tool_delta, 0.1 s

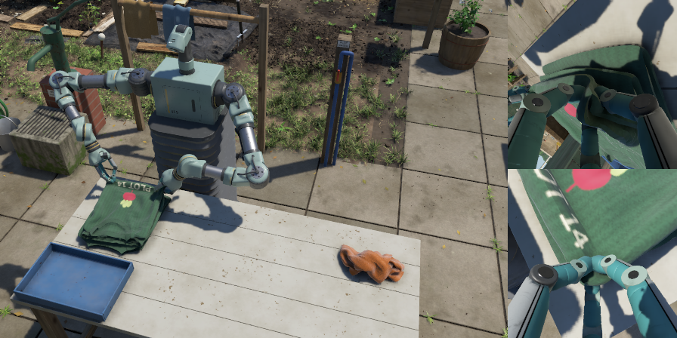R -625 1446 1489, 42 82 -39, -89 29 -35, 1, tips 0 -6 146, 5 2 147, -13 7 147. L -402 1450 1432, -63 76 17, 72 65 -23, 7, tips 0 9 146, 11 -8 146, -8 -9 148. Base. Camera 1523, 0 68 73, 100 -1 0

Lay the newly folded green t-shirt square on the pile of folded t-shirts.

R500500500500500500545t500532476i462479459m539477463 L500500499500500499535t500468476i464522465m539527459 B500500500
